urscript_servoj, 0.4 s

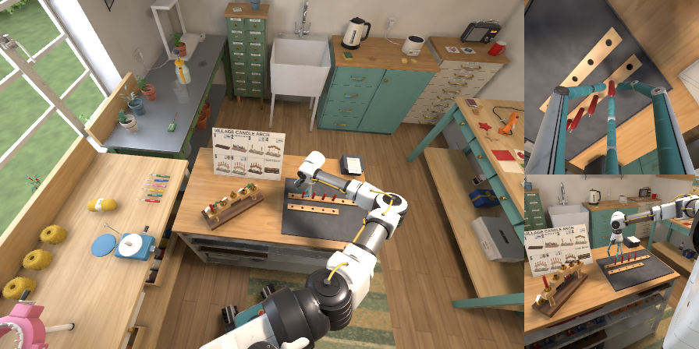R joints 61 71 -80 95 78 -73 40, 515 -497 75, 0 0 -100, 97 -25 0, 26, tips 0 -19 200, 17 10 200, -17 10 200. Torso joints 478. Base. Camera 53 -27 1175, 51 -23 -83, -40 -91 0
servoj([1.0621, 1.2377, -1.4034, 1.6668, 1.3660, -1.2668, 0.6997])
rq_move(217)
set_thumb([0.000, -0.019, 0.200])
set_index([0.017, 0.010, 0.200])
set_middle([-0.017, 0.010, 0.200])
set_torso([0.478])
set_base([0.000, 0.000, 0.0000])

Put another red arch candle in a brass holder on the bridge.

servoj([1.0628, 1.2352, -1.4032, 1.6648, 1.3657, -1.2675, 0.6999])
rq_move(241)
set_thumb([0.000, -0.011, 0.200])
set_index([0.010, 0.006, 0.200])
set_middle([-0.009, 0.006, 0.200])
